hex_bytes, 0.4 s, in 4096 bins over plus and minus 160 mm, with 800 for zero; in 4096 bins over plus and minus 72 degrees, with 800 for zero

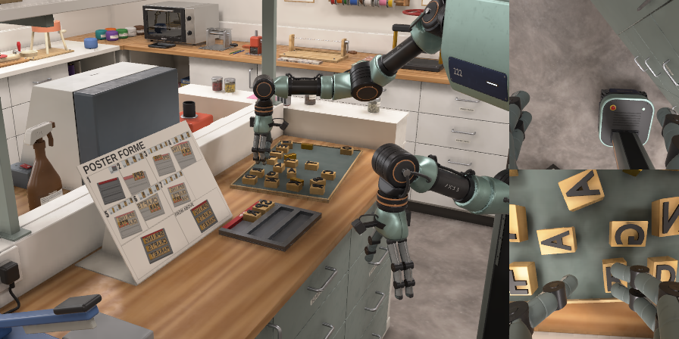R 30 695 1923, 0 100 -1, -35 -1 -94, 34, tips 0 -26 145, 12 25 147, -12 25 147. L 268 653 1117, 0 100 0, -30 0 95, 126, tips 0 75 145, 12 -74 147, -12 -74 147. Base. Camera 760, 0 36 93, 100 0 0

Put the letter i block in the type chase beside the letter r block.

72C4A87FC8128037CFBBB8008008008008008008008008007FF8047FE800800800000800800800800800800800800800800800800
